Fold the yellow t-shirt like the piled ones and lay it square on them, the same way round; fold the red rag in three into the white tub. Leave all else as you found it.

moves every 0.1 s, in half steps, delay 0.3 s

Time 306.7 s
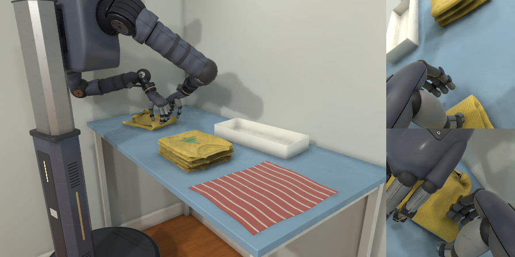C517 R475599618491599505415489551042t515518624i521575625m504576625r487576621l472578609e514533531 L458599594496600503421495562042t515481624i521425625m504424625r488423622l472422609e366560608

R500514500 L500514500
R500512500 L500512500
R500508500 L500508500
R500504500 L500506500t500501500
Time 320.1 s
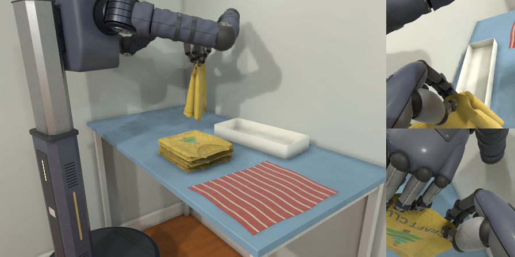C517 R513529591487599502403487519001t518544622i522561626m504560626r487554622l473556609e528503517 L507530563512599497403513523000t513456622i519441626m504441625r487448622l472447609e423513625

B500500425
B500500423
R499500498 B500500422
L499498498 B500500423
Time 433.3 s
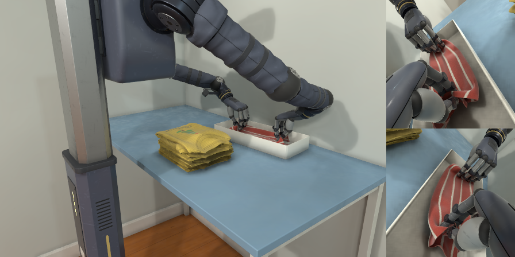C517 R586599525488598514433481572000t510548620i523550625m504559627r487549622l472550609e562533448 L551599564513598486433519572000t517453621i522441626m505444625r487449622l472446610e457530584

R493512493 L499510498
R495512496 L499510498
R500510500499500503500 L500510500
R504510502 L498510501
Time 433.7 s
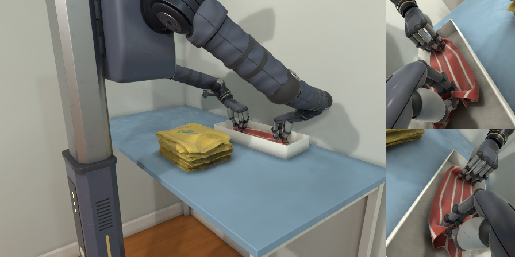C517 R585601524488598514433481572000t510548620i523550625m504559627r487549622l472550609e561534446 L551601564513598486434519573000t517453621i522441626m505444625r487449622l472446610e458530583

R506506506 L498508501
R507506507 L500506500
R506504506 L500504500
R505502504 Lt502480490
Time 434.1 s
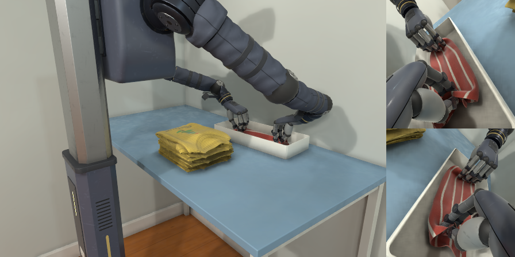C517 R585603524486598514434481572000t510548621i523550625m504559627r487549622l472550609e560535448 L550603564513598486434519573000t517453621i522441626m505444625r487449622l472446610e458531582

R504500500499500498500t507513494i497492496m500491495r500502500l500503500 L498502501503500501500t501487494i498514495m500505498r500498500l500499500
R503500498498500497500t506499501i498501499m500495497r500506500l499507500 L498500501504500502500t499502500i498505498m499500499r500493500l500495500
R502502496497502495500t505485504i499510501m500502499r500511500l499511500 L498500504504500502500t499513503i499498500m499495501r500490500l500490500
R502500496496502498500t506486505i499508501m501499499r500507500l500508500 L498500504504500502500t499514503l501494499
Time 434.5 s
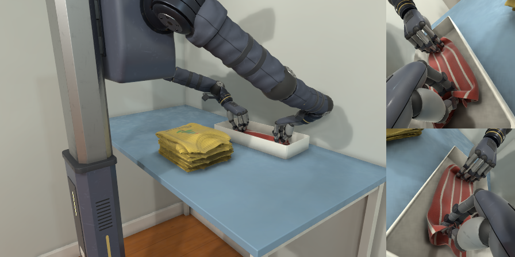C517 R586604525486598514433481572000t510548621i523550625m504559627r487549622l472550609e560533452 L550604564513598486434519573000t517453621i522441626m505444625r487449622l472446610e458532582

R502500496496500498500t506481503i499512500m501505499r500508500l501509500 L498500504505500504500t499517503i500494500m500493501r500493500l501494499
R503498498498500497500t502493501i499504500m500502500r500504500l501504500 L498498504t500507501i500497500m500497500r500497500l500496500
R503500498498500497500t500493500i500506500m500506500r500507500l500507500 L497498502502500503500t500505500i500495500m500495500r500495500l500494500
R502500496495500496500t499498499i500502500m500503500l500504500 L497500502503500505500i500497500m500497500r500497500
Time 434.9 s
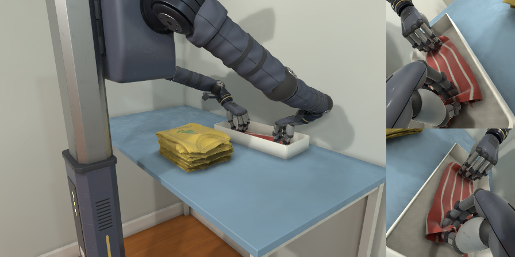C517 R587604524489599511434484573008t515536625i521559625m504559626r487559622l472560609e561533451 L550604564511599489434516573011t515465624i521439626m504439626r487439622l473438609e458531582

R503498498t499496500i500505500m500506500r500506500l500506500 L497500502505500504500t500504500i500495500m500495500r500495500l500495500
R502500496496500498500t500498500i500502500m500503500r500503500l500503500 L497500502504500502500i500497500m500497500r500497500
R501500497498500497500t500496500i500504500m500505500r500505500l500505500 L497498502504500502500t500504500i500496500m500496500r500496500l500495500
R502500496498500497500r500503500 L498498504502500503500l500497500e504488507
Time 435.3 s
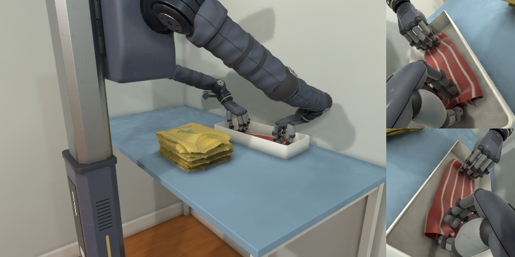C517 R588604524492599509433488573022t515528624i521565625m504565625r487566622l472567609e561533450 L549604565508599491433512573023t515472624i521434625m504434626r487434622l473432609e459530583

R504498495496500498500t500495500i500505500m500505500r500504500l500505500 L498498504502500503500t500504500i500496500m500496500r500496500l500496500
R503498498495500496500m500503500l500503500 L496500505504500502500
R503498498t500495500i500504500m500504500r500504500l500504500 L495500503504500502500t500505500i500496500m500496500r500496500l500496500
R502500496496500498500t500497500i500503500 L497498502504500502500r500497500
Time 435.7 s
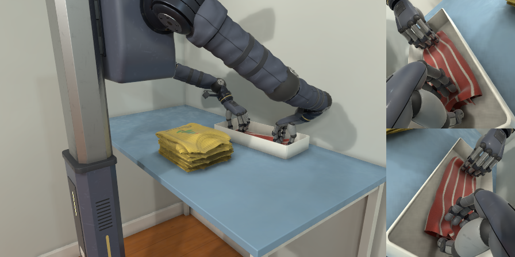C517 R588604523494600507433491574031t515524624i521570625m504570625r487571622l472573609e561533449 L548604566506600494433509574031t515476624i521430625m504430626r487430622l473427609e459528584

L498498501
L500500500501500502500t500501500
hold
hold
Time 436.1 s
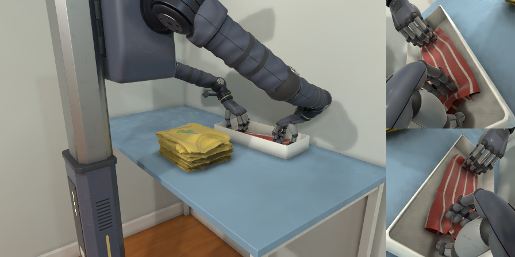C517 R589604522496600504433495574040t515519624i521574625m504575625r487575622l472577609e562533449 L548604567504600496433505574040t515481624i521426626m504426626r487425622l473423609e459527585

Rt500502500m500499500r500498500l500498500 L498500501t500498500i500501500m500501500r500502500l500502500
R501500497499500498500t500507499i500497500m500498500r500496500l500496500 L497500502t501493499i500504499m500502499r500504500l500504500
R502500496t500504500m500496500l500498500 L495500503501500502500t500496500i500504500m500504500
R504500495498500497500t500505499m500498499r500496500l500496500 L497500502t500494499m500502499r500504500l500504500
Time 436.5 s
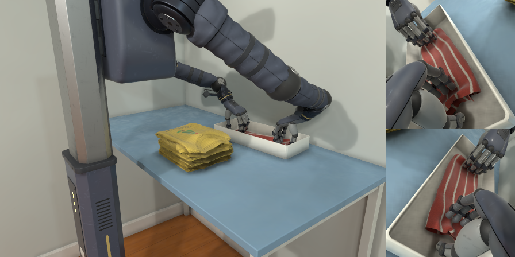C517 R589604522496600504433495574041t515519625i521575625m504575626r487575622l472577609e562533449 L548604567504600497433505574041t515481624i521426626m504425626r487425622l473423609e459527585

R503500498t501513497i500493499m500496499 L498500504501500502500t501486497i500507499m500505499
R503500498499498498500t500503500i500495500m500495500r500496500l500496500 L498500504502500503500t500497500i500504500m500505500r500504500l500504500
R503500498i500496500 L498500504t500498500i500503499m500502500r500505500l500505500
R502498496499500498500t500498501m500500501r500496500l500495500 L497500502t499504502i500501501m500501501r500503500l500503500
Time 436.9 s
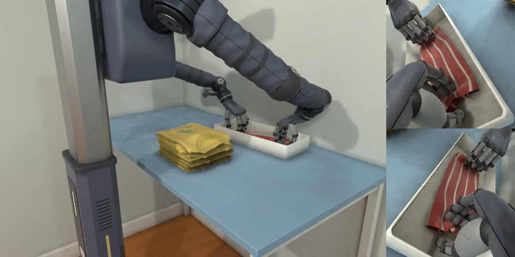C517 R590604521498600502433497574032t515525624i521572625m504571625r487570622l472573609e562533448 L547604568503600497433504574031t515475624i521430625m504429625r487430622l472428609e459527585

R502498496t501511498i500494499m500498499r500496500l500495500 L495500503501500502500t500499500i500501500r500505500l500504500
R502500496498500497500t500501500i500498500m500498500r500496500l501495500 L497498502t501491498i500505499m500503499l500503500
R502500496t500504499i500497499m500496499r500496500l501496500 L498498504503500501500t500499500i500501500m500502500
R502500496t499496502i500499501m500498501r500499500l501500500 L498500504t500493498i500504499m500503499r500502500l500503500
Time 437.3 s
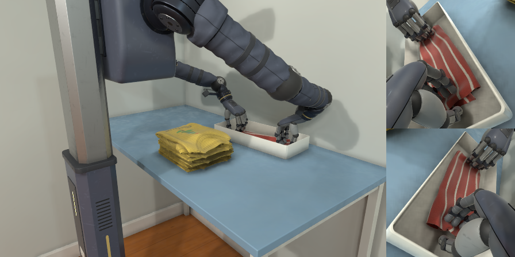C517 R591604521499600502432498573024t515529624i521567625m504568625r487566622l472568609e562532448 L546604568501600498433502574024t515471624i521434625m504432625r487434622l472432609e459526586

R501498497t500502500i500499500m500499500r500498500l500499500 L498498501t499503502i500500501m500502501r500499500l500499500
R502496499t501512497i500494499m500497499r500498500l500498500 L498496501t500497500i500502500m500501500r500502500l500502500
R502490499t500499500i500500501m500498500r500501500l500501500 L498490501t501489497i500506499m500504499r500502500l500502500
R500484500i500501500 L500484500t500502500i500500501m500501500r500499500l500499500
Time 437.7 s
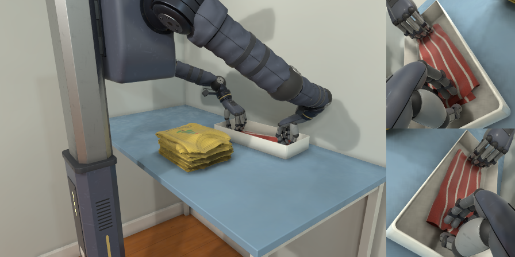C517 R591604520500600501432499573017t515532624i521563625m504565625r487562622l473564609e563532447 L545604569501600500433501574015t516466623i521437625m504435625r487438622l472436609e459526586

R499478498i500503501 L500478500i500498501
R499472498e511490484 L497472499
R498466497501500502500e513488480 L496466498497500499500t500504501
R496460498t500497501i500502500m500503500r500503500l500503500 L498460497t500504501i500497500m500498500r500497500l500497500
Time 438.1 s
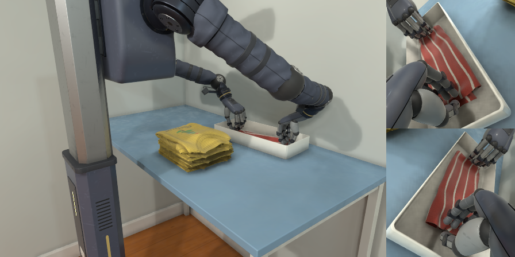C517 R591601520500600501432500573014t515533624i521562625m504563625r487563622l473565609e563532446 L545601569501600500433501574010t516463622i521439625m504437625r487438622l472436609e458525587

R494454499 L498454497
R495450496501500502500t500496500i500504500m500504500r500504500l500504500 L497450495499500498500t500504500i500496500m500496500r500496500l500496500
R492448495t500496500m500503500r500503500 L496448493t500504500r500497500
R492448495501500502500i500503500l500502500 L497446492i500497500m500497500r500497500l500497500e489470516
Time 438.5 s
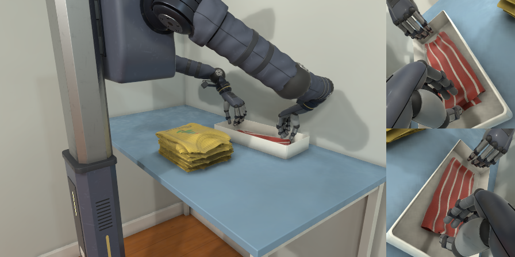C517 R590594519500600501432499573019t515530624i521564626m504564625r487565622l473567610e566530442 L545593569501600499433502574019t515470624i521436626m504436625r487435622l472433609e456522589

R493448497t500496500i500504500m500504500r500504500l500504500 L496448493t500504500i500496500m500496500r500497500l500497500
R492452498501500502500m500503500l500503500 L496452493497500499500r500497500l501497500
R492458498t500495500i500504500m500505500r500505500l500505500 L497458495t500505500i500496500m500496500r500496500l501496500
R494464499t500497500m500503500r500503500l500503500 L499464494m500497500
